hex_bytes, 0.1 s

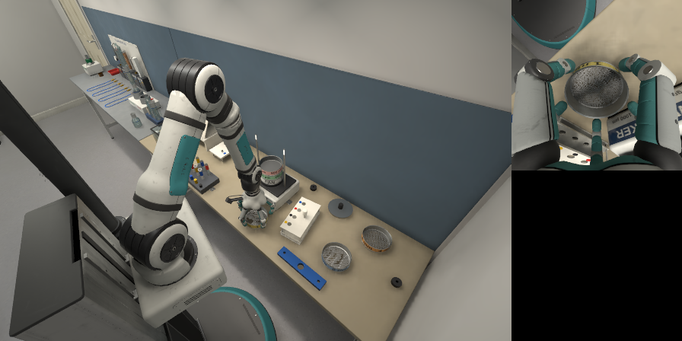R -75 853 617, 0 100 0, 72 0 70, 112, tips 0 -63 147, 61 -20 147, 38 53 147, -38 52 147, -60 -19 147. Base. Camera 1696, -6 69 72, 100 9 0

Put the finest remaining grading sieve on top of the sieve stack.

80180681280080080060F80080D8007E68048007EA7E38008167EF8007DA7EA800800800800
